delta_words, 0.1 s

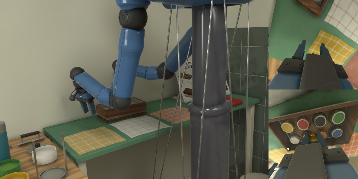R -108 445 1641, 0 100 0, 87 0 49, 27. L -268 434 1426, 16 97 20, 77 0 -64, 52. Base. Camera 537, -1 22 97, 100 6 0

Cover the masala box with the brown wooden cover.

R down 4 near 1 close 8 L right 0 tipaway 0 B500500500
